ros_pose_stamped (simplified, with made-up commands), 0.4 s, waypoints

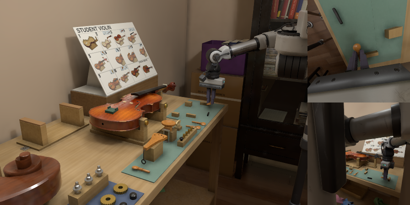R 555 -231 21, 1 0 -100, 99 -16 1, 9. Base. Camera 342 1081 464, 34 -88 -33, -93 -36 0
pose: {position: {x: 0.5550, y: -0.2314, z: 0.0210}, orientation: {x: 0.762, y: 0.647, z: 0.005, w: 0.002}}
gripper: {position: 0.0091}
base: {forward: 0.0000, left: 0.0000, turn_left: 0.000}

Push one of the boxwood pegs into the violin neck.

pose: {position: {x: 0.5990, y: -0.2310, z: 0.0465}, orientation: {x: 0.590, y: 0.806, z: 0.035, w: 0.024}}
gripper: {position: 0.0004}
base: {forward: -0.0004, left: -0.0006, turn_left: 0.000}
